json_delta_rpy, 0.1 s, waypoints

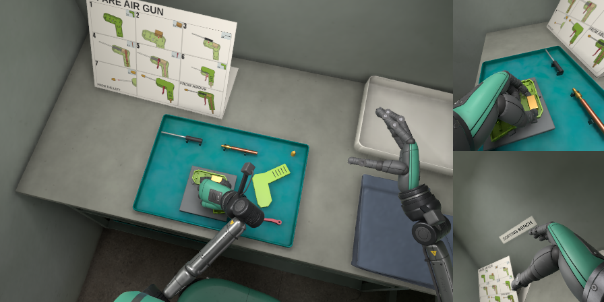R 558 -100 361, 26 96 -11, 90 -20 38, 96, tips 15 -12 123, 21 106 124, 4 106 125, -13 107 122, -28 104 102. L 451 212 41, 50 8 -86, 16 -99 -1, 15, tips 15 -26 124, 15 -67 125, 6 -45 63, -10 -42 56, -22 -42 51. Camera 159 75 1087, 35 12 -93, 33 -94 0

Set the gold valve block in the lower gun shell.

{"right": {"position": {"x": -0.3, "y": 0.7, "z": 0.6}, "rotation": {"roll": 0.0, "pitch": -0.1, "yaw": 0.0}}, "left": {"position": {"x": 0.8, "y": -0.2, "z": 0.7}, "grip": 0.17, "thumb": {"thumb_x": 0.0, "thumb_y": 1.0, "thumb_z": 0.0}, "index": {"index_x": -0.1, "index_y": -0.9, "index_z": 0.0}, "middle": {"middle_x": 0.0, "middle_y": -0.1, "middle_z": 0.0}, "ring": {"ring_x": -0.1, "ring_y": 0.2, "ring_z": -0.1}, "little": {"little_x": 0.7, "little_y": 0.9, "little_z": 0.5}}}
